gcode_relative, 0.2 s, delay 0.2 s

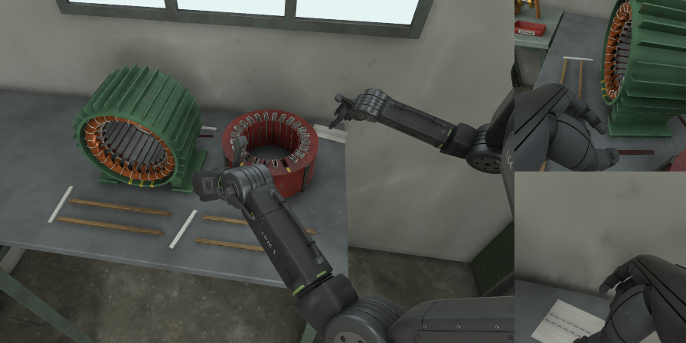R 393 -490 60, 48 -4 -88, -8 -100 0, 39, tips 13 4 105, 12 75 105, 5 37 62, -8 34 56, -17 33 50. L 634 -75 170, 16 -73 -66, -93 -34 16, 10, tips 12 -23 104, 13 -55 105, 5 -37 62, -8 -34 56, -18 -33 50. Base. Camera 395 378 742, 19 -64 -75, -96 -28 0

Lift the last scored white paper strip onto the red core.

T1 G91 G1 X-0.3 Y-0.2 Z0.1
T2 G91 G1 X0.0 Y0.0 Z0.0 A0.0 B0.0 C0.0 S9.8
